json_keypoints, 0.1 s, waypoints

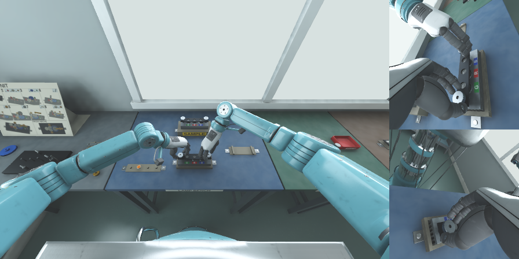R 440 -65 76, 0 0 -100, -68 74 0, 29, tips 15 24 124, 24 69 125, 6 69 125. L 438 66 76, 0 0 -100, -55 84 0, 28, tips 15 -25 124, 24 -69 125, 7 -68 125. Base. Head 0 48. Camera 118 0 607, 67 0 -74, 0 -100 0
{"right": {"points": [440.6, -65.1, 195.6, 457.2, -82.8, 75.5, 423.6, -46.4, 75.8], "thumb": [15.2, 24.5, 124.5], "index": [23.9, 68.9, 125.1], "middle": [6.2, 69.0, 125.4]}, "left": {"points": [438.3, 65.7, 195.7, 424.7, 86.3, 75.9, 451.2, 45.9, 75.6], "thumb": [14.8, -25.3, 124.5], "index": [24.3, -68.9, 125.4], "middle": [6.5, -68.4, 124.8]}, "base": [0.0, 0.0, 0.000], "head": [0.001, 0.837]}

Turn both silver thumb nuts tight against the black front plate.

{"right": {"points": [441.3, -63.6, 195.7, 462.2, -77.5, 75.8, 420.3, -51.1, 75.6], "thumb": [15.3, 24.3, 124.5], "index": [23.9, 69.0, 125.1], "middle": [6.2, 69.1, 125.3]}, "left": {"points": [437.7, 65.5, 195.7, 418.9, 82.1, 75.9, 455.5, 50.2, 75.6], "thumb": [14.9, -25.1, 124.5], "index": [24.2, -68.6, 125.4], "middle": [6.5, -67.6, 124.6]}, "base": [-0.4, 0.2, 0.000], "head": [0.005, 0.841]}
